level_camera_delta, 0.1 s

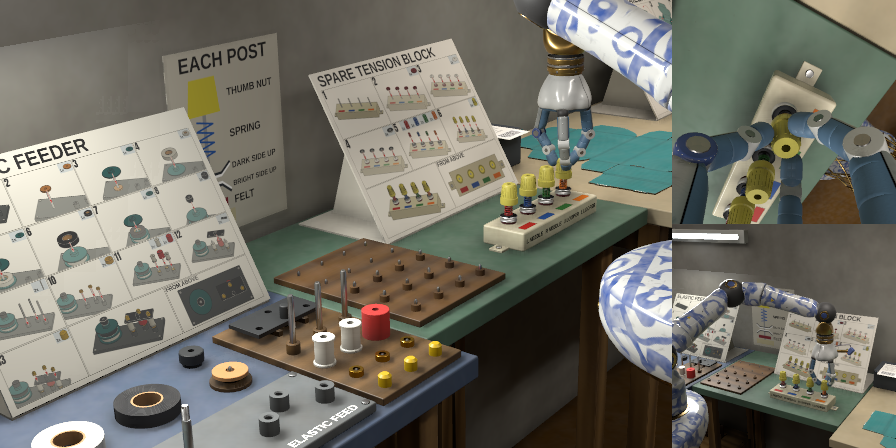R 366 488 1711, 0 100 0, 70 0 -71, 22, tips 0 -18 146, 20 1 146, -12 14 146. Base. Camera 582, -1 32 95, 100 4 0

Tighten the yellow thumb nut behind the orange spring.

R500486500500500500503t500496499i502504499m496502499 B500500500
